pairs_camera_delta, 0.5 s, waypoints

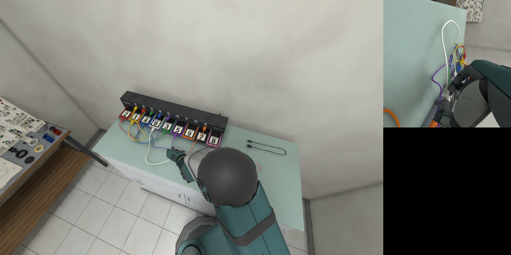R -75 125 801, 21 -22 95, -96 -21 16, 3, tips 18 34 106, 18 61 107, 6 44 63. Base. Head 60 55. Camera 784, 0 -57 -82

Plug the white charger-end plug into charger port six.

position x=-24 y=-103 z=+36 rotation rx=+0.1 ry=+1.6 rz=+1.2 grip=-3 thumb thumb_x=+2 thumb_y=+17 thumb_z=-10 index index_x=+3 index_y=-15 index_z=-8 middle middle_x=+0 middle_y=+1 middle_z=-1 | base forward=+0 left=+0 turn_left=+0.0
